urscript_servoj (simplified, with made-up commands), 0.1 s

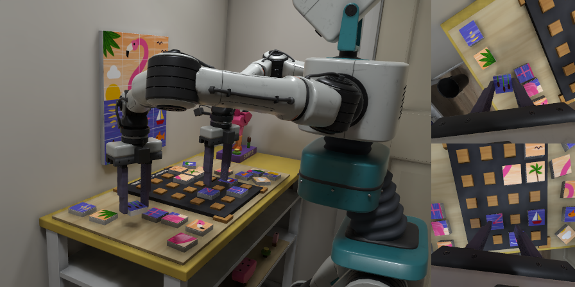R joints 101 12 -108 99 -84 73 -80, 409 -4 71, 3 -1 -100, -26 -97 0, 64. L joints 102 50 -114 95 96 -74 22, 488 285 64, 1 0 -100, -35 -94 0, 48. Torso joints 280. Base. Camera -92 993 455, 44 -86 -24, -88 -47 6
right: servoj([1.7598, 0.2084, -1.8896, 1.7340, -1.4617, 1.2713, -1.3960])
right: rq_move(127)
left: servoj([1.7759, 0.8732, -1.9888, 1.6598, 1.6793, -1.2981, 0.3878])
left: rq_move(160)
set_torso([0.280])
set_base([0.000, 0.000, 0.0000])

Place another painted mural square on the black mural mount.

right: servoj([1.7768, 0.2392, -1.8987, 1.7775, -1.4634, 1.2765, -1.2597])
left: servoj([1.7750, 0.8699, -1.9718, 1.6986, 1.6746, -1.3113, 0.2665])
left: rq_move(167)
